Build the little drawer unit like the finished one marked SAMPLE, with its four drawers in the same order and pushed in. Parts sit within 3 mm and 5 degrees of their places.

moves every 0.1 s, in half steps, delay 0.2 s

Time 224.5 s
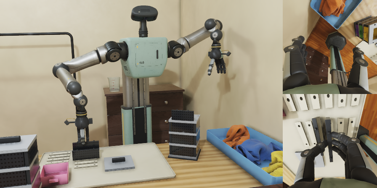C510 R411625608500600500482500598007t500487644i523512647m500512646r477511647e370528662 L615539678499600499428499430126t500576645i523426647m500426647r477426647e632462750

R501494503
R505482503e496478489
R513464502500502500500e495458479
R534444504500512500500e499448466
R553434506500522500500e504450460
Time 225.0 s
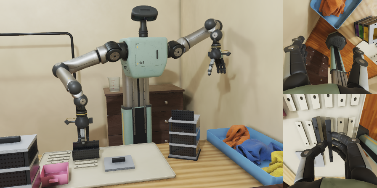C510 R411625608500600500482500598007t500487644i523512647m500512646r477511647e369526661 L615539678499600499428499430126t500576645i523426647m500426647r477426647e632462750

R548446506500520500500
R534464504500516500500
R527474504501512498500
R526474502501512498500
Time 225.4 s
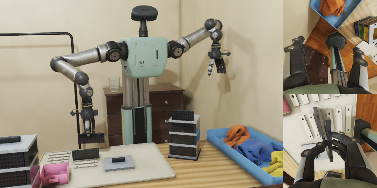C510 R420612608500600500494500600007t500487644i523512647m500512646r477511647e370517655 L615539678499600499428499430126t500576645i523426647m500426647r477426647e632462750

R522474504500512500500e510460471
R522474504500512500500e506516492
R527480504501510498500e507548499
R528482503501508498500e512536490
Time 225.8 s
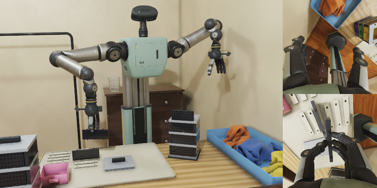C510 R425608608500600500502500600007t500487644i523512647m500512646r477511647e371509649 L614539679499600499428499430126t500576645i523426647m500426647r477426647e632462750

R525484504500510500500e513514482
R525486504500510500500e512504481
R525484504500508500500e510496480
R525484504500508500500e511492479
